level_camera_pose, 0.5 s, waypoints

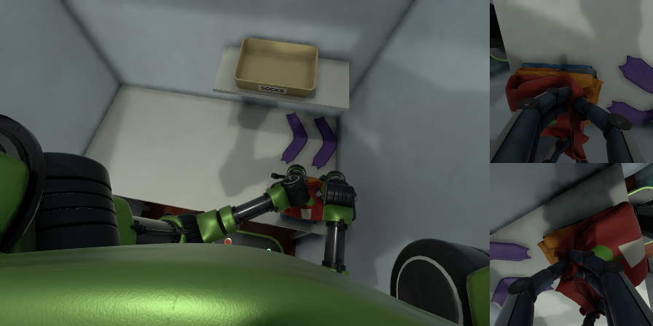R 301 835 244, -3 99 10, -51 8 -86, 0, tips 0 -10 143, 12 5 146, -12 6 145. L 194 834 262, 14 99 7, 22 -10 97, 0, tips 0 9 144, 12 -7 146, -12 -7 146. Base. Camera 967, 0 92 40, 100 0 0
R575709311497599510449508414000t500500500i500500500m500500500 L548709316514599507522490597000t500500500i500500500m500500500 B500500500

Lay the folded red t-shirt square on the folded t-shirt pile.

R576715315498597522450519416000t500523487i500477487m500481489 L549715320516597519522478595000t500473484i500522488m500521489
